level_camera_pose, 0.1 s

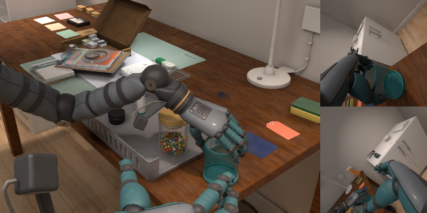R 14 290 342, 16 16 97, 98 9 -18, 96, tips 15 -12 123, 21 106 124, 4 106 125, -13 107 122, -28 104 102. L 129 526 703, 39 91 17, -74 19 64, 75, tips 15 -2 125, 21 -91 126, 4 -93 125, -13 -91 121, -27 -91 109. Camera 1355, -1 50 87, 100 1 0
R504572335516516597598509482096t500500500i500500500m500500500r500500500l500500500 L532632426539591517426519564075t500500500i500500500m500500500r500500500l500500500

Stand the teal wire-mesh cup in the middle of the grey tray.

R504573335 L532631426539591517426519564059t500485500i500507500m500506500r500502500l500501500
